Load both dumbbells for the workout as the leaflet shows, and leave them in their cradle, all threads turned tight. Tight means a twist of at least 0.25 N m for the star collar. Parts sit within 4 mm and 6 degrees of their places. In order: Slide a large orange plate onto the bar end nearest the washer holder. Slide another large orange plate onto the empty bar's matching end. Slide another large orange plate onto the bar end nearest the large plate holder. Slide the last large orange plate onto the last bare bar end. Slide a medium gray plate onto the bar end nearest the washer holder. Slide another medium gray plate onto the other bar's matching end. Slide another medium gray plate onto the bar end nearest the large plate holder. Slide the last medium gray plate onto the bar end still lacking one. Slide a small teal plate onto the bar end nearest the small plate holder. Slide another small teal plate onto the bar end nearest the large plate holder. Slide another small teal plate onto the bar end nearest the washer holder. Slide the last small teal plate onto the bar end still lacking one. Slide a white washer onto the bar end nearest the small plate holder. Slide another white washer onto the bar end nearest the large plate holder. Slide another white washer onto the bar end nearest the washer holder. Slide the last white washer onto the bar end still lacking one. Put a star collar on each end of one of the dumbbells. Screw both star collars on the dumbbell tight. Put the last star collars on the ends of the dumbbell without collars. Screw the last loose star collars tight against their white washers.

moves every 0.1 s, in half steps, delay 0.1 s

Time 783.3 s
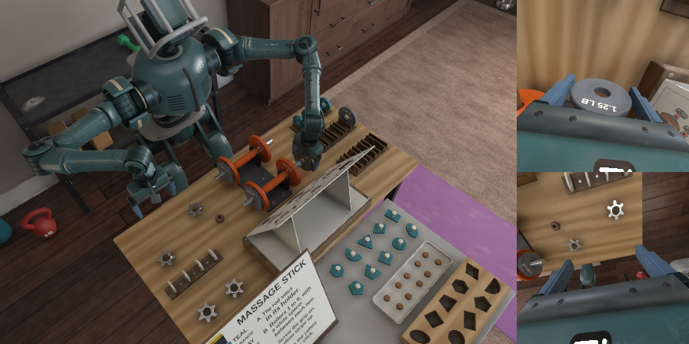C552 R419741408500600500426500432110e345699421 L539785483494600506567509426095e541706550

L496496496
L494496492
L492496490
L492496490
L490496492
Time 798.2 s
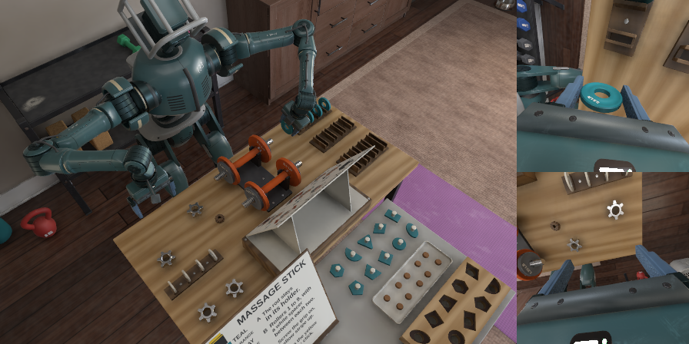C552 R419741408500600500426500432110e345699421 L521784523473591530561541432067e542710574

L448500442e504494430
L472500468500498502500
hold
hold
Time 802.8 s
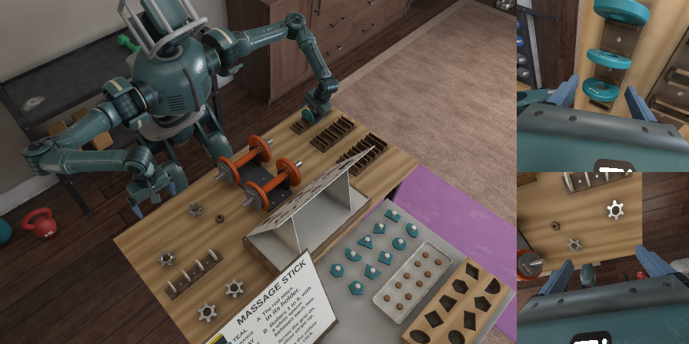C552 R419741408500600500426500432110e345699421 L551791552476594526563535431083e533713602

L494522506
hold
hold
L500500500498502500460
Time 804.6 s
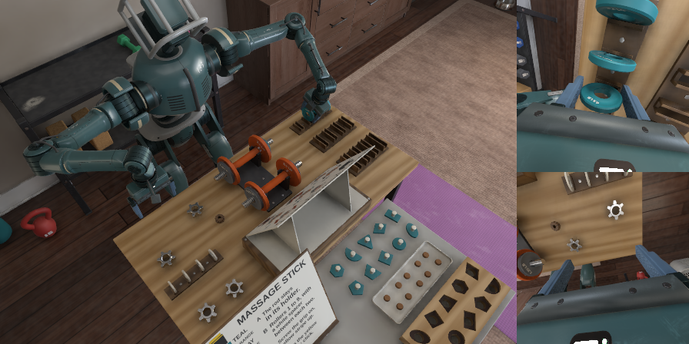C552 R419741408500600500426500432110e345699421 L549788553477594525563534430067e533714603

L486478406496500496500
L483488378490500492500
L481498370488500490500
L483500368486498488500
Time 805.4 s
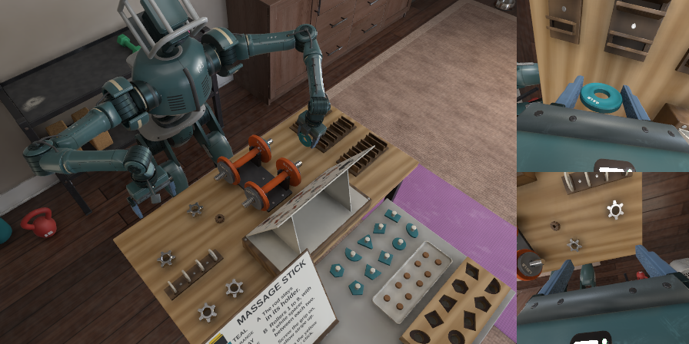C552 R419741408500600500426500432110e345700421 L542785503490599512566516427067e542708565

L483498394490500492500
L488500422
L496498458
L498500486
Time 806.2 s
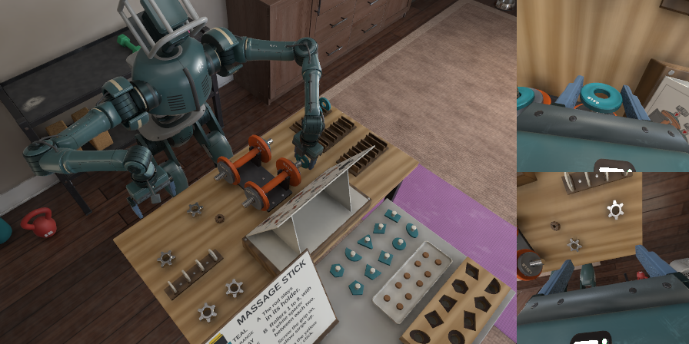C552 R419741408500600500426500432110e345699421 L539785482494600507567509426067e541708550

L492498494
L492500492
L492500490
L488498488
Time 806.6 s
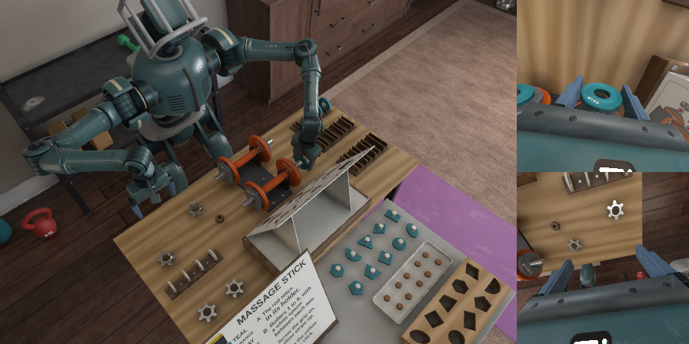C552 R419741408500600500426500432110e345699421 L537785480494600507567509426067e541708549

L476498478
L464498468
L462498466
L468498472
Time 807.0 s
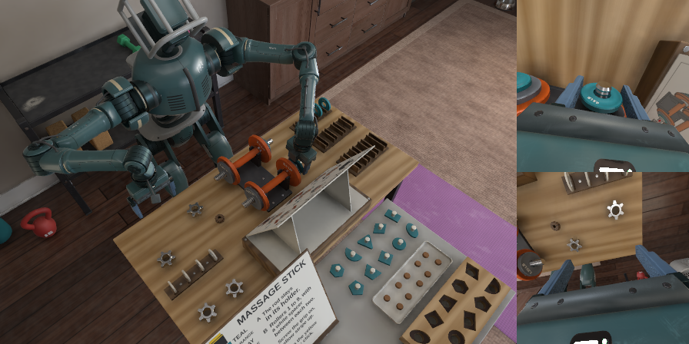C552 R419741408500600500426500432110e345699421 L532785475494600507567509426067e539709544

L484498486
L494500496500500500513
L496500496
hold
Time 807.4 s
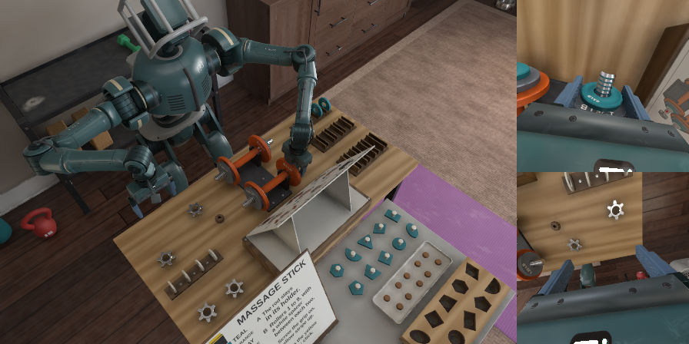C552 R419741408500600500426500432110e345699421 L528785472494600507567509426078e538709540

hold
hold
hold
L506480506
L516460514500506500500
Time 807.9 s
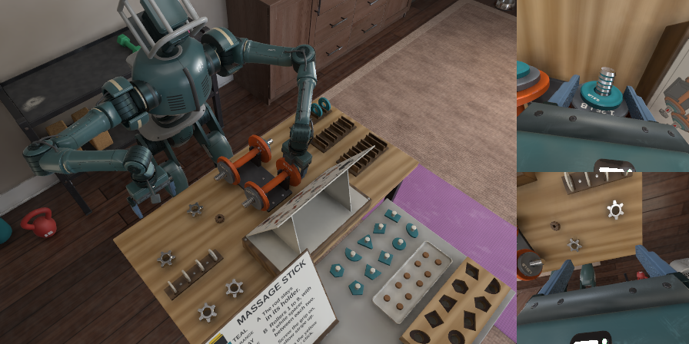C552 R419741408500600500426500432110e345699421 L529785472494600507567509426080e538709540

L530452538498524504503
L540460562500544506500
L538474568500558508500e512490566
L530488562500566510500e508494556
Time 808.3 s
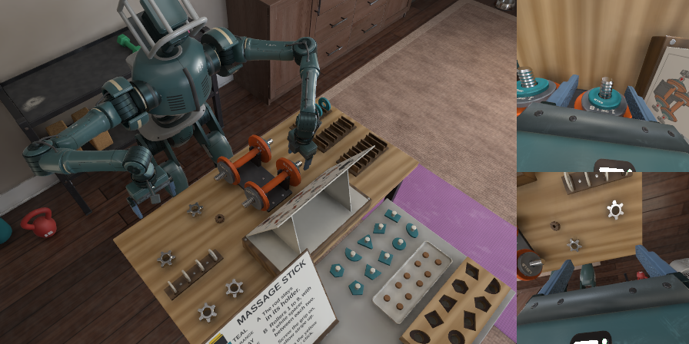C552 R419741408500600500426500432110e345699421 L535775482493599508548510413083e541705553

L522498558500570510500e506502550
L520502556498570510500e504504548
L518506556498568512500
L518506556498568512500
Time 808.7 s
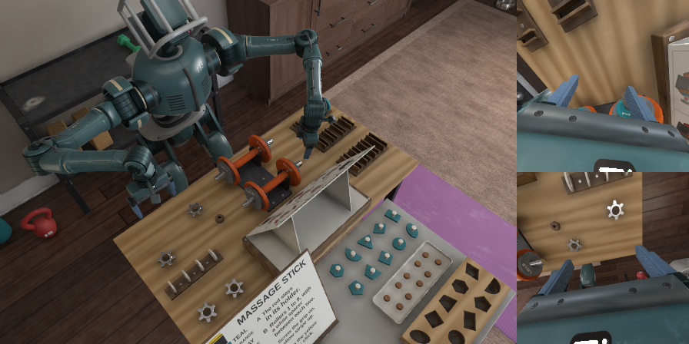C552 R419741408500600500426500432110e345699421 L540775493490599510504511401083e542706561

L516508556496570512500
L516508554496570512500
L516510556496568514500
L516510554496568514500
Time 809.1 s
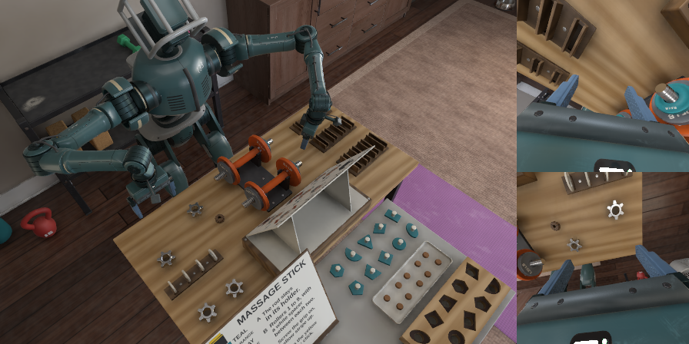C552 R419741408500600500426500432110e345699421 L544777506487598514448505415083e542709573

L516510556494568514500e494500542
L516508556494568514500e494504538
L516508554494568516500e492504540
L518510556494568516500
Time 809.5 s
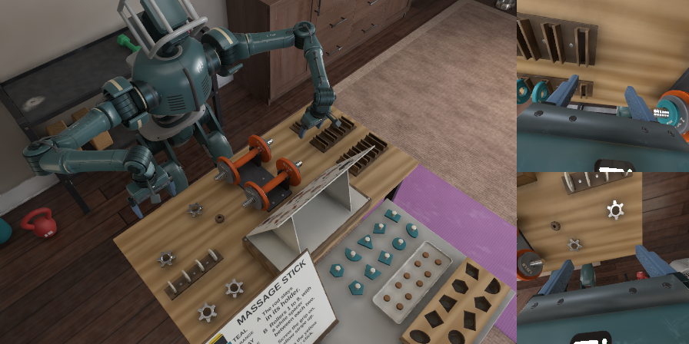C552 R419741408500600500426500432110e345699421 L547778517485597516417496445083e541710580

L518508554494568516500
L516508556492568516500
L516508556492568518500
L516508556492568518500
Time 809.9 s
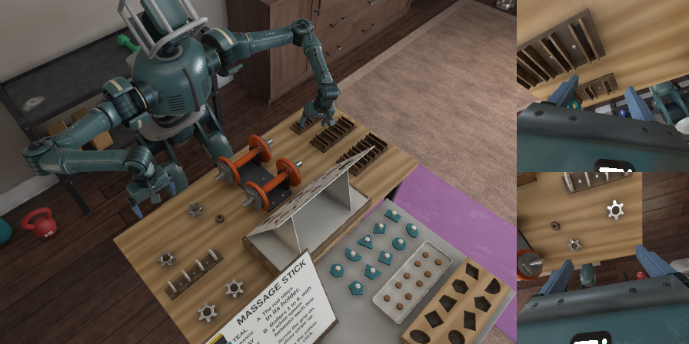C552 R419741408500600500426500432110e345699421 L551780531481596520402481499083e538712590

L518508554490566518500
L518510558490568520500
L520512568490566520500
L524512578490562518500
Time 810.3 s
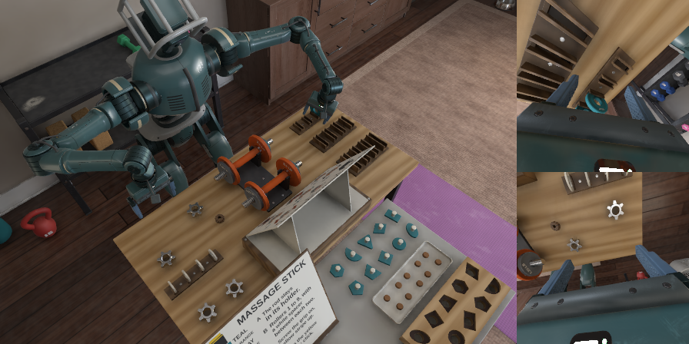C552 R419741408500600500426500432110e345699421 L555782543478595523417469547083e535714598

L524512576492544514500
L518510562496524508500
L512506538
hold
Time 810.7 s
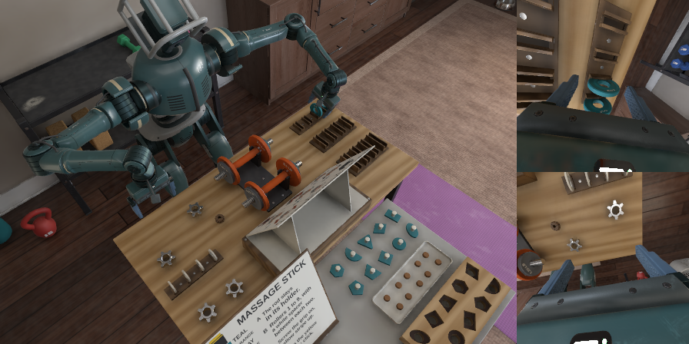C552 R419741408500600500426500432110e345699421 L559785558476594525437466569083e532715605

hold
hold
hold
L492522502500502500500
L484542506
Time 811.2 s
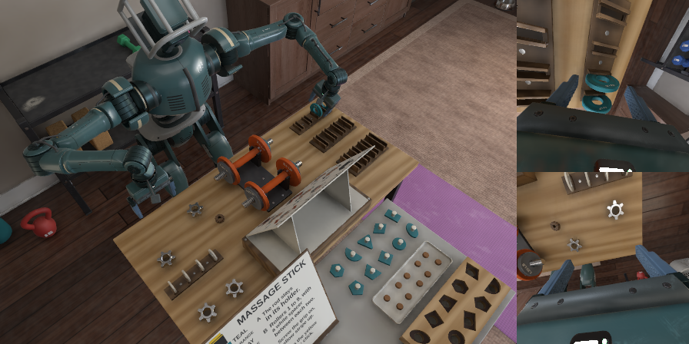C552 R419741408500600500426500432110e345699421 L560785558477594525436466569083e532715605

L482546508
L486540508
L492524504
hold
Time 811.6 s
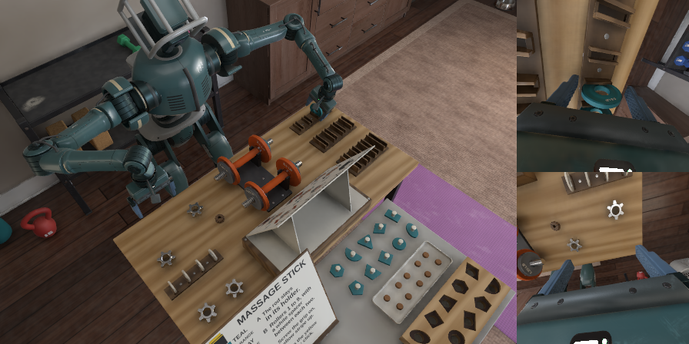C552 R419741408500600500426500432110e345699421 L556794559477594525437466570083e531716605

hold
L498500500500500500460
L500500500500500500460
L500500500500500500460
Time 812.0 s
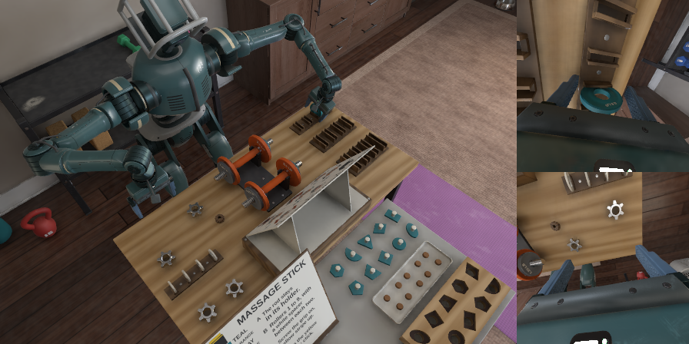C552 R419741408500600500426500432110e345699421 L556795560477594525437466570073e531716605

L500500500500500500460
L500500500500500500490
L500500500500500500490
L500500500500500500490
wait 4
L500472500
L498448494
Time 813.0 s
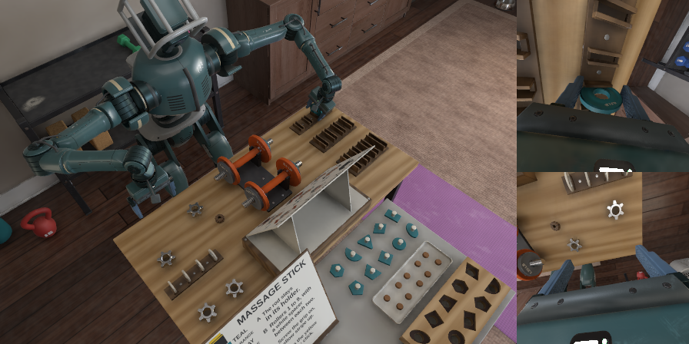C552 R419741408500600500426500432110e345699421 L556795560477594525437466570067e531716605

L484442472
Re500500500 L466450444500500500500e510486482
L450456416498500498500e520484464
L439462398496500498500e526482450
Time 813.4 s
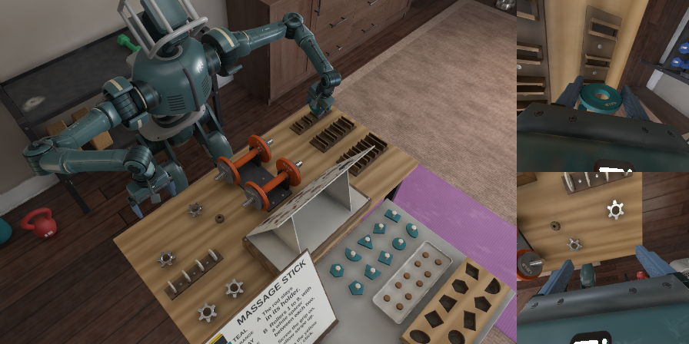C552 R419741408500600500426500432110e345699421 L551783551478594525437466570067e533714603

L433466388494500496500
L433470388494500494500
L431472388492500494500
L431470386490500494500
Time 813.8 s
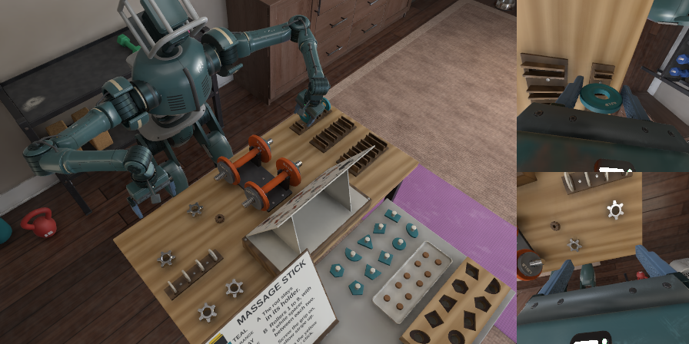C552 R419741408500600500426500432110e345699421 L537776528482596521436472571067e539711588

L433470386490500494500e520480408
L433470384492500494500e513474396
L435470386492498492500e505476392
L435470388490498492500e495480390
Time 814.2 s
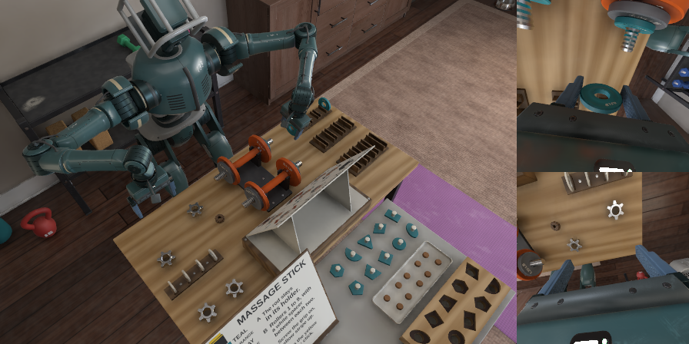C552 R419741408500600500426500432110e345699421 L523770504487598516435479573067e542706566

L433468386490500492500e487476388
L433470386490500494500e479478390
L433470386490500494500e469480390
L433470386490500492500e459482390
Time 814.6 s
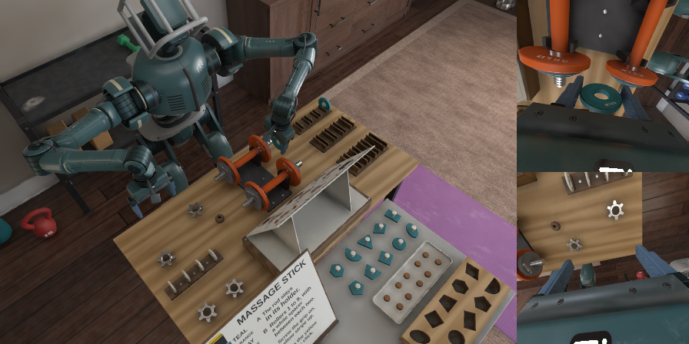C552 R419741408500600500426500432110e345699421 L508763479492599509433488573067e538701542

L433470386490500492500e449482392
L435470386490500492500e439482396
L435470386490500492500e429482400
L435470386490500492500
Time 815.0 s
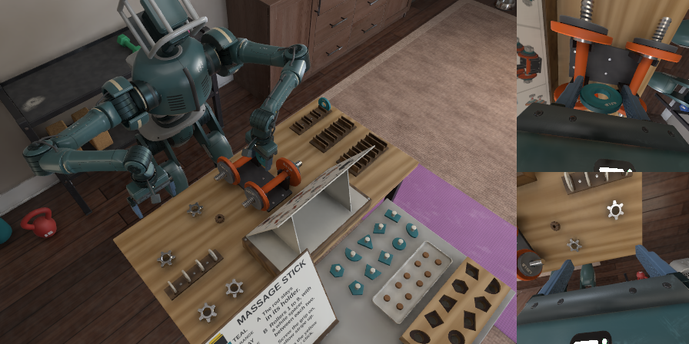C552 R419741408500600500426500432110e345699421 L496758458497600504433495574067e529699524

L435482388490500492500
L441502394490500492500
L454534414492500494500
L466564436494500496500e442536454
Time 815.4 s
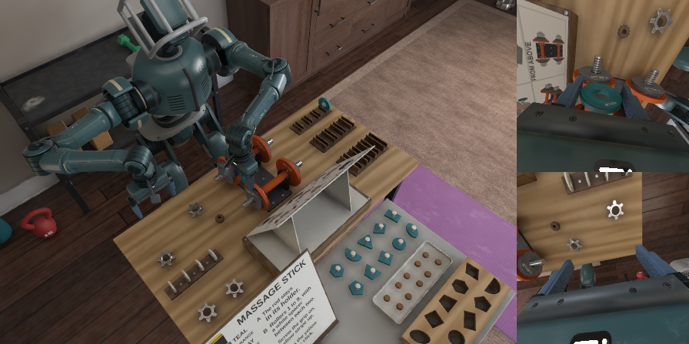C552 R419741408500600500426500432110e345699421 L480756432503600497433504574067e507700501

L484596462494500496500e466546470
L496614482e484558482
L502606494496500498500e498558494
L504580500e500540498
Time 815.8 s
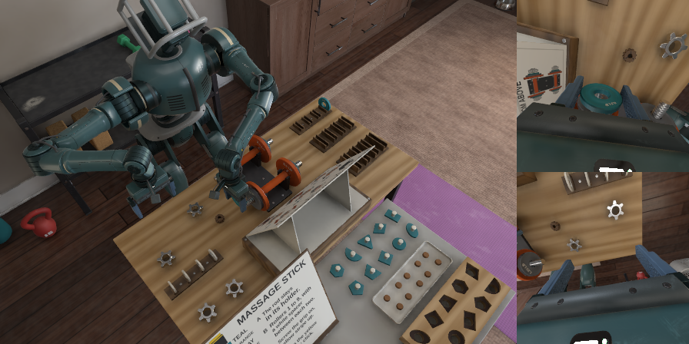C552 R419741408500600500426500432110e345699421 L476773425505600494433508574067e502708497

L502542502
L502514502
hold
hold
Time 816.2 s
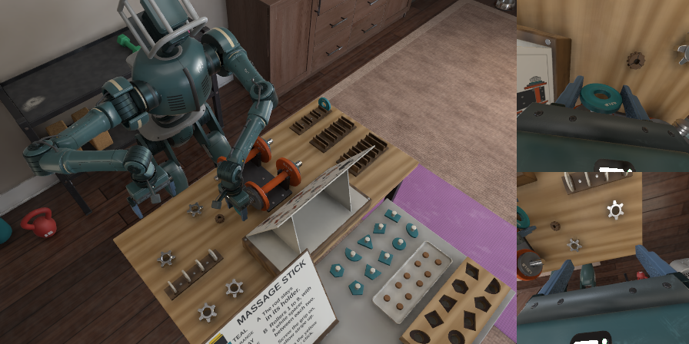C552 R419741408500600500426500432110e345699421 L477784425506600493433509574067e502714497

hold
hold
L502498500
hold
hold
L500498500
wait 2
L502502502
L504504504
L508502508
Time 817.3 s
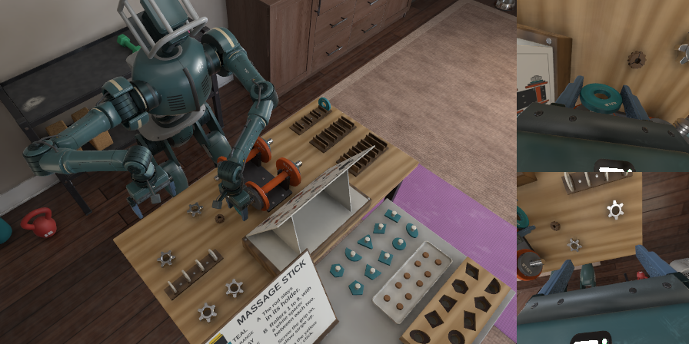C552 R419741408500600500426500432110e345699421 L477785425506600493433509574067e502714497

L508500508
L510498508
L512498512
L524498522
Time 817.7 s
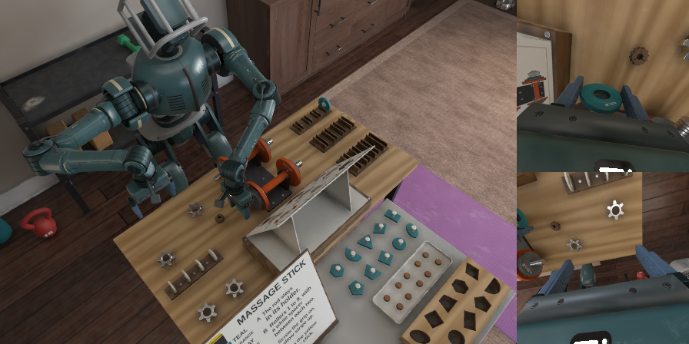C552 R419741408500600500426500432110e345699421 L479785427506600493433509574067e504714498

L536498534
L536498534
L530498528
L516498516
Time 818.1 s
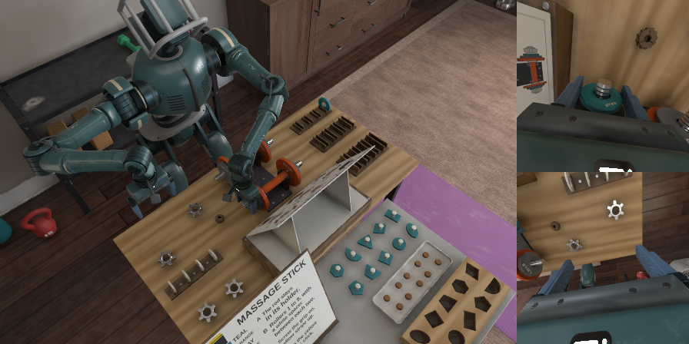C552 R419741408500600500426500432110e345699421 L486785433505600493433509574067e513713505

L504500506502500500513
hold
L500500502500500500500
hold
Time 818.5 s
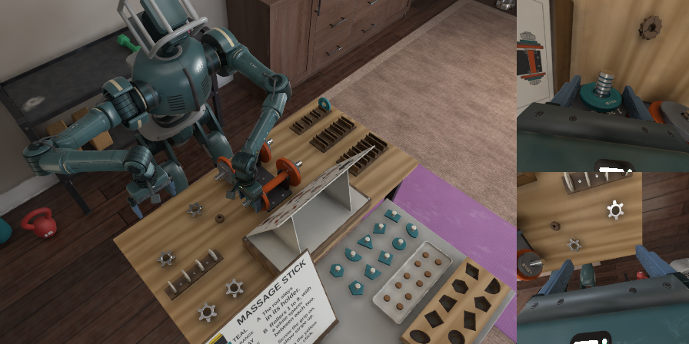C552 R419741408500600500426500432110e345699421 L487785435506600494433509574080e514713505

hold
hold
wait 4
L496470502500500500503e500478500
L496434504e504458506
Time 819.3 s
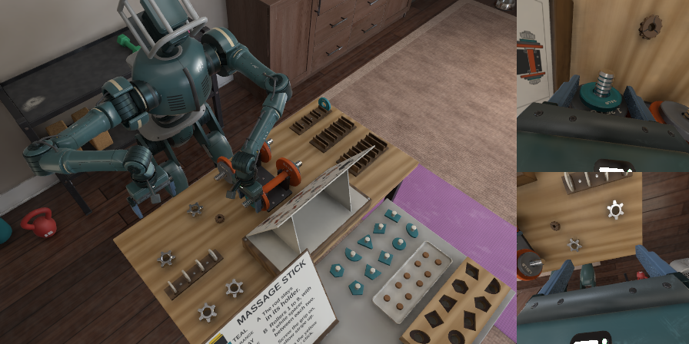C552 R419741408500600500426500432110e345699421 L487785435506600493433509574080e514713505

L498402510502500500500e508446514
L500386520504500502500e512440522
L512396538504500504500e524444534
L526418556504500504500e538456550
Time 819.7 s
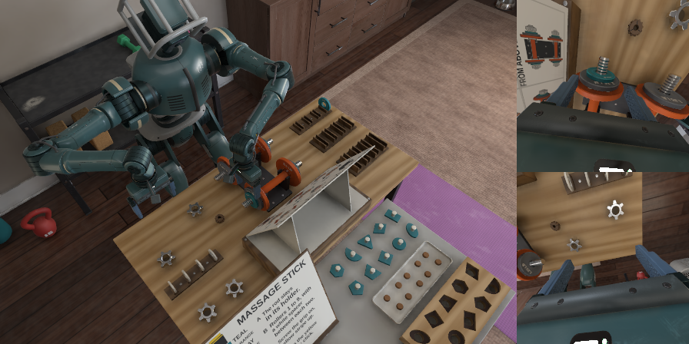C552 R419741408500600500426500432110e345699421 L487763438505600494433507574083e516702508

L544456578506500506500e552476564
L556486594508500506500e562492580
L567510604510500508500e564506592
L571524608510500508500e561514600
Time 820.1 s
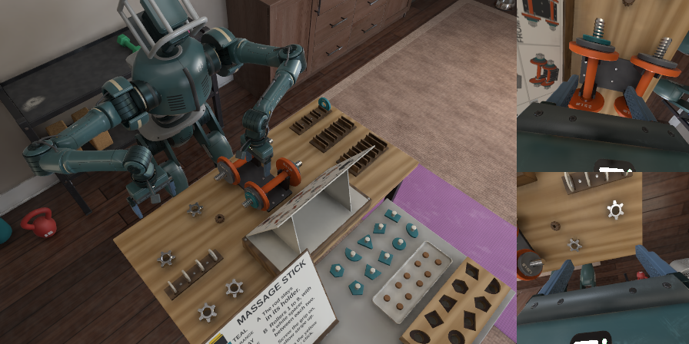C552 R419741408500600500426500432110e345699421 L497755455501600498433502574083e526696522

L571532610510500508500e553520602
L571534612510500508500e545524606
L571532610510500508500e535524606
L573532612512500508500e525522606
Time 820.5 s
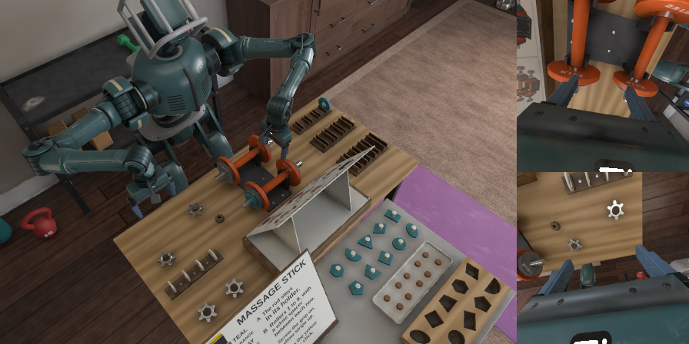C552 R419741408500600500426500432110e345699421 L512761479495600505433493574083e538699544

L571530610510500508500
L571532612510500508500
L571530610510500508500
L571530608510500506500e492518592
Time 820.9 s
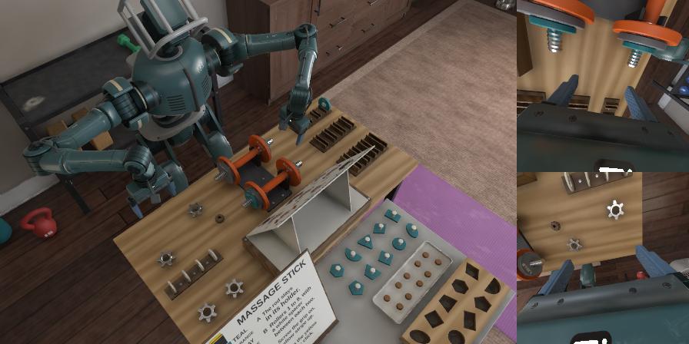C552 R419741408500600500426500432110e345699421 L527767503489599512434484573083e542705568

L571530608510500506500e486514586
L571528608510500506500
L571528608510500508500
L571530608510500508500
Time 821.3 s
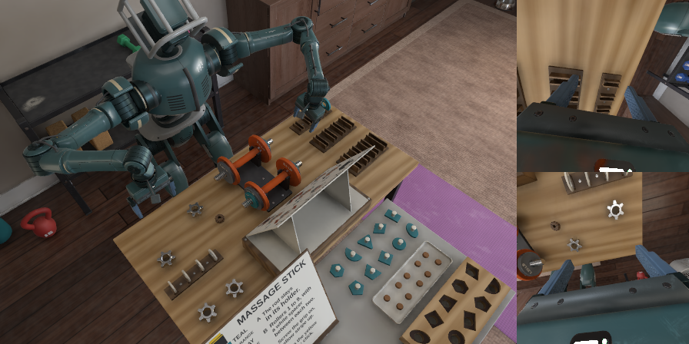C552 R419741408500600500426500432110e345699421 L544774529482597519435474572083e538710591

L571530610508500506500
L571528610508500504500
L573528608506500504500
L571528604506500502500
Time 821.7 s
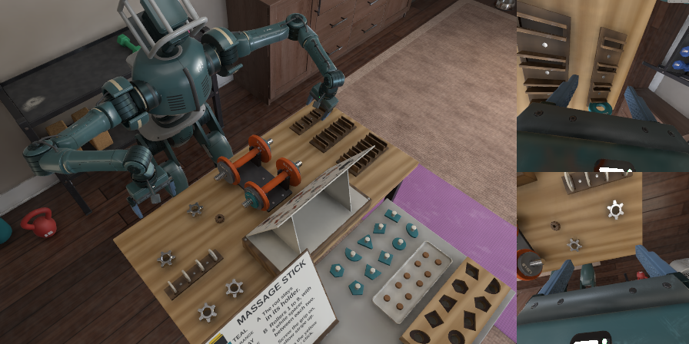C552 R419741408500600500426500432110e345699421 L560781552478595524437467570083e533714602

L556524586
L542516562
L524508532
hold
